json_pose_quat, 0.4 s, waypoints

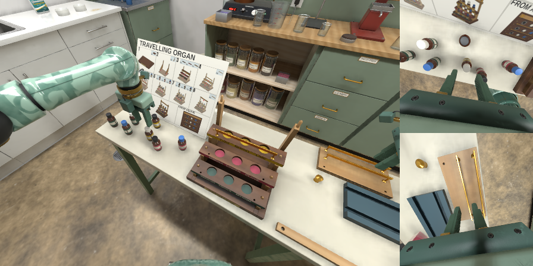R 417 -553 93, 1 1 -100, 86 -51 0, 26. L 576 204 110, 0 0 -100, -48 -88 0, 42. Base. Head 0 50. Camera 172 0 519, 64 0 -77, 0 -100 0
{"right": {"position": [0.417, -0.553, 0.093], "rotation": [0.002, -0.868, -0.497, -0.004], "gripper": 0.026}, "left": {"position": [0.576, 0.204, 0.110], "rotation": [0.001, 0.969, -0.249, 0.000], "gripper": 0.042}, "base": [0.000, 0.000, 0.000], "head": [0.000, 0.871]}

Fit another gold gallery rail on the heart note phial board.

{"right": {"position": [0.415, -0.563, 0.086], "rotation": [0.000, -0.868, -0.497, -0.003]}}
